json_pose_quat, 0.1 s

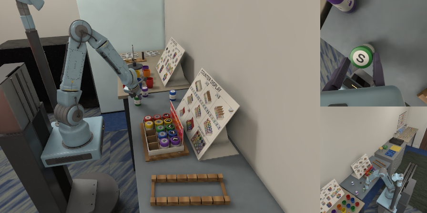R 430 188 61, 27 32 -91, 78 -62 1, 53. Base. Camera 388 -971 694, 12 84 -52, 98 -17 -4
{"arm": {"position": [0.430, 0.188, 0.061], "rotation": [0.090, -0.880, -0.425, -0.195], "gripper": 0.053}, "base": [0.000, 0.000, 0.000]}

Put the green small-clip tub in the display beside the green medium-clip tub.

{"arm": {"gripper": 0.013}}
